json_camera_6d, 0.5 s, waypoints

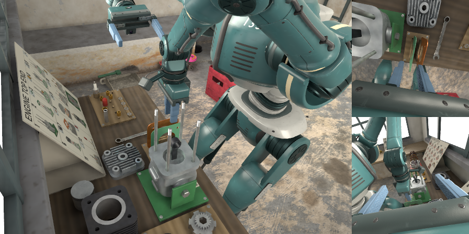R -94 -213 718, 41 77 -49, -89 24 -38, 110. L -14 -8 770, -6 77 64, -39 -61 69, 30. Base. Camera 1366, 6 -77 -63
{"right": {"position": [-0.094, -0.213, 0.718], "rotation": [0.173, -0.593, -0.787, -0.893, 0.242, -0.379], "gripper": 0.110}, "left": {"position": [-0.014, -0.008, 0.770], "rotation": [-0.917, 0.212, -0.337, -0.394, -0.607, 0.690], "gripper": 0.030}, "base": [0.000, 0.000, 0.000]}

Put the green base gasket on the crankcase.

{"right": {"position": [-0.093, -0.213, 0.718], "rotation": [0.173, -0.593, -0.787, -0.893, 0.242, -0.379], "gripper": 0.110}, "left": {"position": [-0.025, 0.030, 0.806], "rotation": [-0.890, 0.245, -0.384, -0.451, -0.585, 0.674], "gripper": 0.018}, "base": [0.000, 0.000, 0.000]}
